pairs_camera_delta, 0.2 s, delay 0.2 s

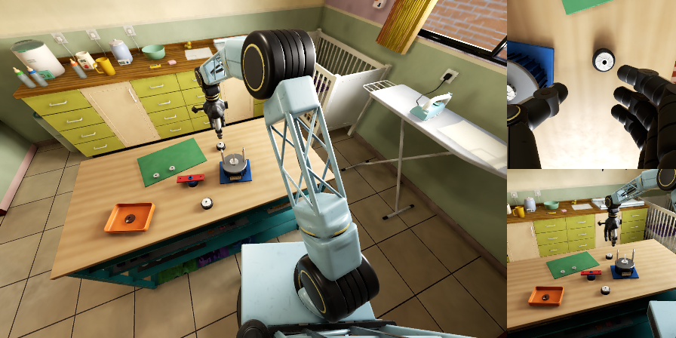R -184 -209 941, 1 61 79, -23 -77 59, 61, tips 0 -44 176, 30 41 178, 0 41 178, -30 41 178. Camera 784, 0 -61 -79

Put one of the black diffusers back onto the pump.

position x=-10 y=+14 z=+47 rotation rx=+0.2 ry=+1.4 rz=+2.4 grip=+3 thumb thumb_x=+0 thumb_y=-1 thumb_z=+0 index index_x=+0 index_y=+2 index_z=+0 middle middle_x=+0 middle_y=+2 middle_z=+0 ring ring_x=+0 ring_y=+2 ring_z=+0
